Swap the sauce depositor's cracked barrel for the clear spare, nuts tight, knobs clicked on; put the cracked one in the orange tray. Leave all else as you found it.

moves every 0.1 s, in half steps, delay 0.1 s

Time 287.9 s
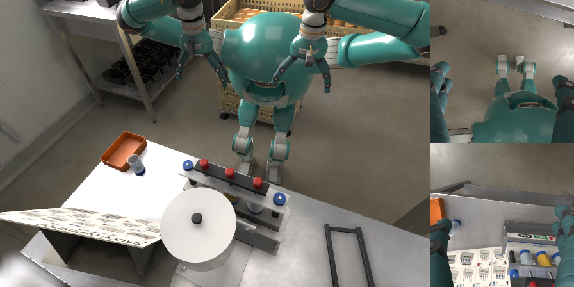C551 R478607397500600500596500472126t500425646i512574647m488574647e425578442 L550613391499600500404499527126t500575645i512426647m488426647e621579381

hold
R500502500 L500502500
Re498494501 Le503496501
Re496488505 Le504488500
Re494482506 Le506482501
Re494480506 L500502500e507480500
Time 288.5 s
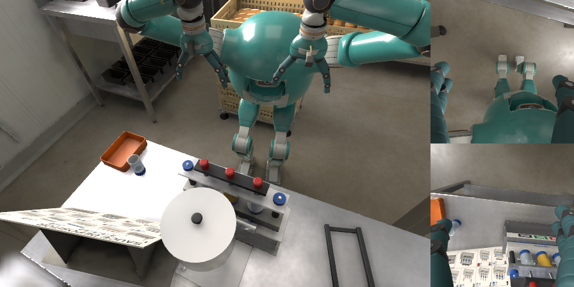C551 R478607397500600500596500472126t500425646i512574647m488574647e425575443 L550613391499600500404499527126t500575645i512426647m488426647e621576381

Re494476506 Le507476500
Re494474506 Le508474502
Re495472508 Le508474502
Re495474508 Le506476501
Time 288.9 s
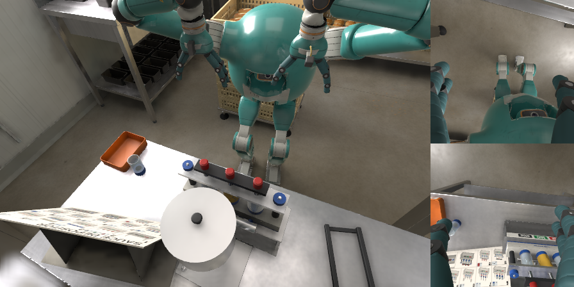C551 R478608397500600500596500472126t500425646i512574647m488574647e424570444 L550613391499600500404499527126t500575645i512426647m488426647e623571381

Re496476505 L500500500e506478501
R500498500e498480504 L500498500e506482501
Re498486504 Le504486502
hold
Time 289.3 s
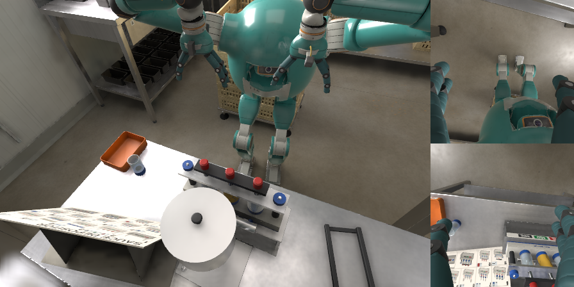C551 R478607397500600500596500472126t500425646i512574647m488574647e423565445 L550613391499600500404499527126t500575645i512426647m488426647e624567381

hold
hold
hold
hold
hold
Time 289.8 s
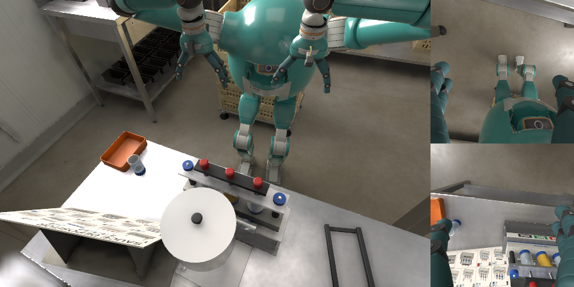C551 R478607397500600500596500472126t500425646i512574647m488574647e423565445 L550613391499600500404499527126t500575645i512426647m488426647e624567381

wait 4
R501502487500488500500t500505500i500495500m500495500 L498500485500488500500t500495500i500505500m500505500
R502504477500472500500t500512500i500488500m500488500 L493500467500472500500t500488500i500512500m500512500
R503506467500462500500 L489500453500462500500t500488500i500512500m500512500
R503506460500456500500t500510499i500490499m500490499 L486500447500456500500t500490500i500511500m500511500
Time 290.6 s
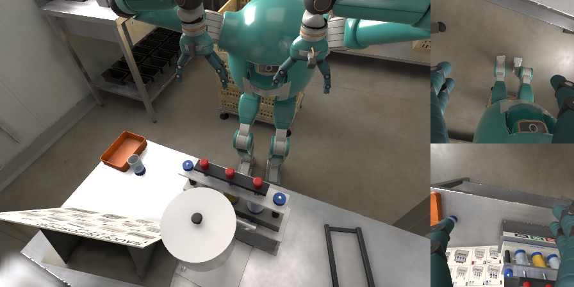C551 R479608393500600500599500490111t500435646i512563647m488563647e424566442 L549613385499600500401499510112t500565646i512436647m488436647e623567381

R503506460500452500500t500507499i500489499m500489499e514504473 L485500443500452500500t500493500i500511500m500511500
R503506460500452500500t500506500i500489500m500489500 L487498442499452498500t500494500i500511500m500511500
R503506460497452499500t500506500i500488500m500488500 L487498442499452498500t500494500i500511500m500511500
R503508460499452498500t500506500i500487500m500487500 L485500443497452499500t500494500i500511500m500511500e482494497
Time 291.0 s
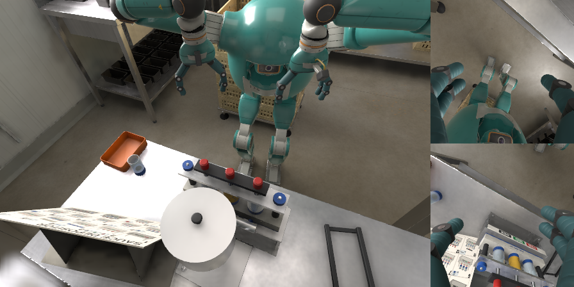C551 R479609385500600501598500521094t500442645i512553646m488553646e427568435 L546612374500600501402500478094t500558646i512447647m488447647e619567379

R502506458500452500500t500507500i500488500m500488500 L485500443498452501500t500493500i500511500m500511500
R503506460498452501500t500508500i500488500m500488500 L485498443498452501500t500492500i500511500m500511500
R505508459498452501500t500509500i500488500m500488500e516510473 L487500442499452498500t500491500i500512500m500512500
R503508460500452500500t500509500i500489500m500489500e519506474 L487500445499454498500t500491500i500512500m500512500
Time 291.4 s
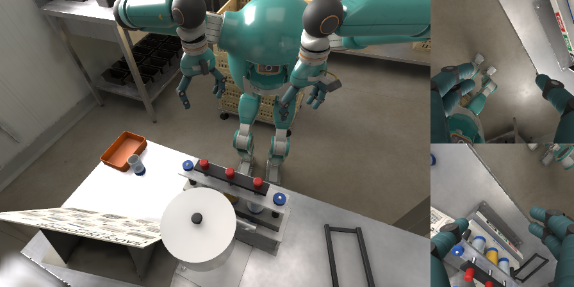C551 R480611375500600500581500558069t500451646i512537647m488537647e431571429 L543612360500600501419501441070t500549646i512461647m488461647e614567378

R502506466500458500500t500509500i500495500m500495500 L489500453498460501500t500491500i500505500m500505500
R503504475499468498500t500509500i500496500m500496500 L493500462498468501500t500492500i500505500m500505500
R502502485497482499500t500512500 L496498479498482501500t500489500
R501500494498494501500t500504500i500496500m500496500 Lt500497499i500504499m500504499
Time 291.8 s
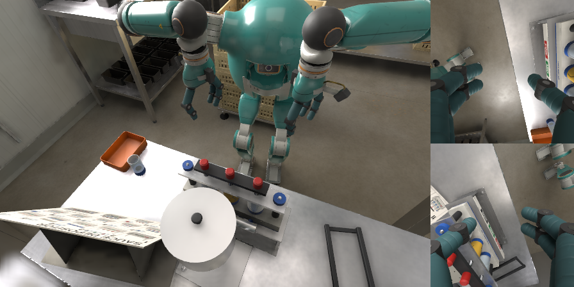C551 R481612369500600501565499576054t500461646i512531647m488532647e433572425 L541612352500600501435500424055t500540646i512468647m488468647e611567377

Rt500516497i500486497m500486497 Lt500484496i500515496m500515496
Rt500502500i500499500m500499500 L500500500t500496500i500501500m500501500
Rt500515497i500491498m500491498 Lt500486497i500509498m500509498
Rt500497501i500507501m500507501 Lt500502502i500493502m500493502 B507503496
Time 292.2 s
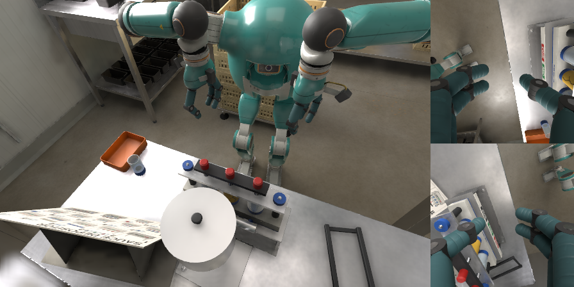C551 R481612369500600500565500576036t500471645i512524646m488524646e434572425 L541612352500600500435500424036t500529644i512476645m488476645e611567377

Lt500503501i500495501m500495501 B520508490
B533514483
L500506488502500499500 B544518478
B552521475
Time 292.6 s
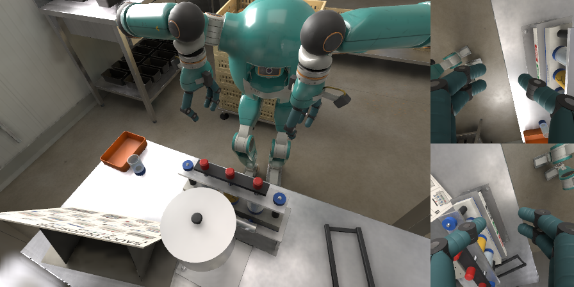C551 R478612361500600500567500574043t500470645i512529646m488529646e432572416 L537612342500600500433500426042t500531646i512471647m488471647e607567360

B555522473
B554522473
B550520475
B542517479
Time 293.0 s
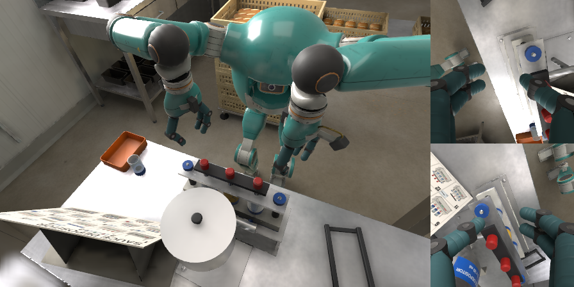C551 R470612341500600500573500568044t500469645i512530646m488530646e430572400 L528612317500600500427500432043t500531646i512470647m488470647e599567331

B530512484
B516507491
L501496509
hold
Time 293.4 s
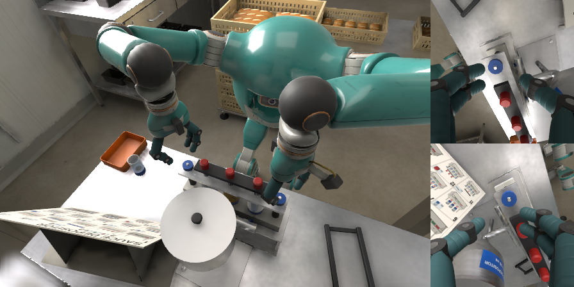C551 R466613332500600501576500565044t500469645i512530646m488530646e428572395 L522613305500600500424501435043t500531646i512470647m488470647e595567320

R500498504
hold
hold
hold
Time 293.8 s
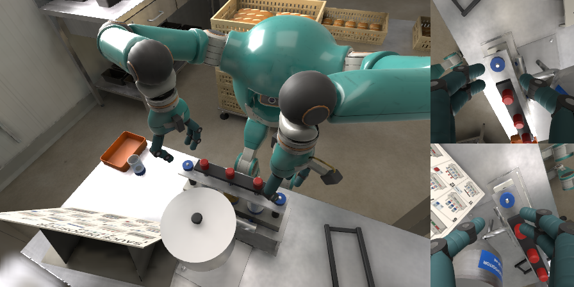C551 R466612333500600500576500565044t500469645i512530646m488530646e428572395 L523612307500600500424500435044t500531646i512470647m488470647e595567320

hold
R503520508t500503500i500497500m500497500 L501518509t500496500i500503500m500503500
R504544514t500504500i500496500m500496500 L501540516t500495500i500505500m500505500
R501562513t500505500 L501558516t500495500
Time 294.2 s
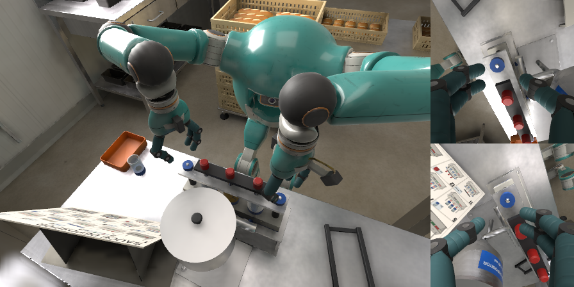C551 R467617334500600500576500565040t500471645i512528646m488528646e426574396 L523616308500600500424500435039t500528646i512472647m488472647e596568320

R501568509t500504500i500496500m500496500 L500566512t500495500i500505500m500505500
R500564504t500504500i500496500m500496500e486522504 L499564506t500495500i500505500m500505500
R499552503t500504500i500496500m500496500e490516504 L501552502t500495500i500505500m500505500
R501530502t500504500i500496500m500496500 L501528502t500495500i500505500m500505500
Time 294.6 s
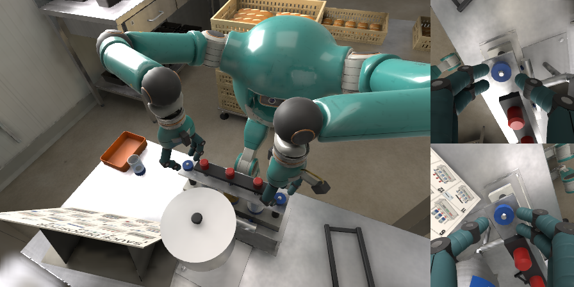C551 R467630336500600500576500565031t500476645i512524646m488524646e423579397 L523630310500600500424500435027t500523646i512478647m488478647e597573317

R500510500t500504500i500496500m500496500 L500508500t500495500i500505500m500505500
Rt500504500i500496500m500496500 Lt500501500i500505500m500505500
R500500500500494500500t500504500i500496500m500499500 L500500500500494500500t500499500i500501500m500501500
R500500500500468500500t500502500i500501500m500501500 L500500500500468500500t500489496i500508497m500507497
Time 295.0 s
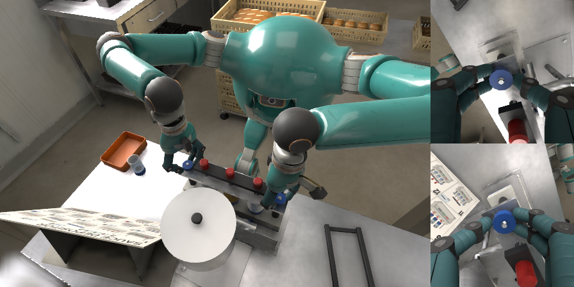C551 R467631336500600500575500567024t500480645i512520646m488521646e423580397 L523631310500600500425500433024t500522646i512481647m488481647e598573317

R502500499500440500500t500509497i500494498m500493498 L500500500500440500500t500478491i500514494m500514494e501486506
R502500499500428500500t500518492i500487495m500485495 L500500500500428500500t500472487i500520492m500520492
R502500499498426501500t500525488i500480492m500479492 L502500499498428501500
R502498499498426501500e499506498 L503500501498426501500
